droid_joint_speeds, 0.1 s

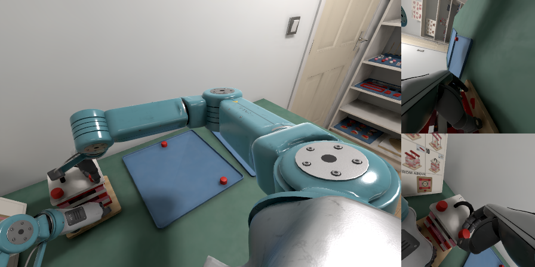R joints 80 48 -77 109 44 -80 71, 557 -226 144, 0 0 -100, 98 -18 0, 24, tips 17 29 124, 24 67 125, 6 68 125. L joints 71 -6 -84 51 91 -38 -82, 540 -167 23, 46 -22 -86, 40 92 -2, 46, tips 10 -5 123, 13 -89 125, 6 -43 73. Torso joints 290. Base. Head -59 37. Camera 118 -74 559, 41 -68 -60, -86 -52 0

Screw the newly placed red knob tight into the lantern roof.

[-0.02, 0.30, 0.03, -0.06, 0.45, 0.89, -1.33, 0.75, -0.005, -0.013, 0.000, 0.000, 0.000, 0.000, 0.000, 0.000, 0.000, 0.00, 0.00, 0.00, 0.00, 0.00, 0.00, 0.01, 0.53, 0.000, 0.000, 0.000, 0.000, 0.000, 0.000, 0.000, 0.000, 0.000, 0.000, 0.000, 0.000, 0.00, 0.00, 0.00]
